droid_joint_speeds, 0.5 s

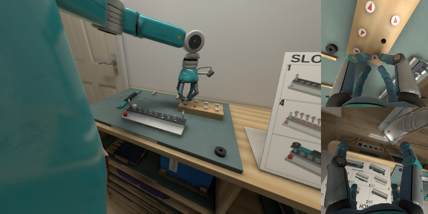R joints 127 60 -104 112 -54 75 155, 383 -168 317, 0 0 -100, 0 100 0, 126, tips 0 -73 123, 72 0 123, 0 72 123, -72 0 123. L joints 66 69 -75 93 -92 76 -44, 481 377 81, 0 1 -100, 15 -99 -1, 27, tips 0 21 123, 20 0 123, 0 -20 123, -21 0 123. Torso joints 488. Base. Head 55 28. Camera 129 75 270, 51 72 -47, 82 -57 0

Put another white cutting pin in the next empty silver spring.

[0.00, 0.00, 0.00, 0.00, 0.00, 0.00, 0.00, 0.00, 0.000, 0.000, 0.000, 0.000, 0.000, 0.000, 0.000, 0.000, 0.000, 0.000, 0.000, 0.000, -0.05, -0.04, -0.02, -0.04, -0.04, -0.06, 0.00, 0.78, 0.000, 0.000, 0.000, 0.000, 0.000, 0.000, 0.000, 0.000, 0.000, 0.000, 0.000, 0.000, 0.000, 0.000, 0.000, 0.000, 0.00, 0.00]
